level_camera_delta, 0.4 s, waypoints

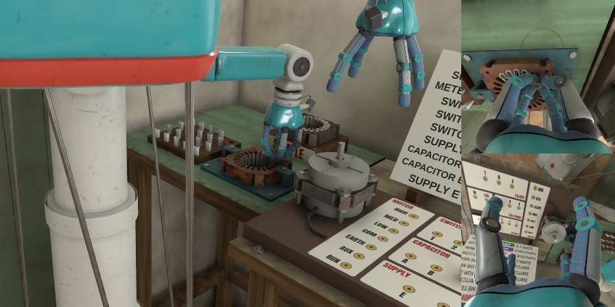R 230 212 780, 0 100 0, -28 0 96, 126, tips 0 -73 123, 72 0 123, 0 72 123, -72 0 123. L 137 482 1113, -4 100 -1, 100 4 -1, 7, tips 0 9 123, 8 0 123, 0 -11 123, -6 0 122. Base. Camera 534, 2 40 92, 100 -6 0

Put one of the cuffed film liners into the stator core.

R501500501 L499494500500500500506t500504500i504500500m500496500r496500500 B500500500
